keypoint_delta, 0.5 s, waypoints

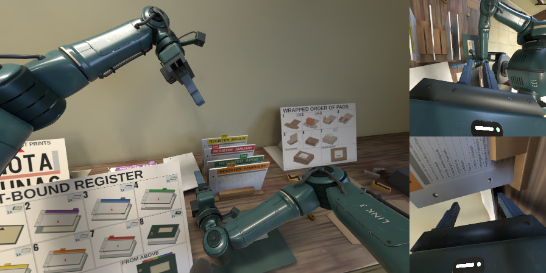R -23 422 332, -27 16 95, 5 99 -15, 87. L -15 110 349, 52 76 -40, -9 -42 -90, 24. Base. Camera 494, 0 54 84, 100 0 0

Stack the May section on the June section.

R488506541499507498500498499 L500500499501500501501499501 B500500500
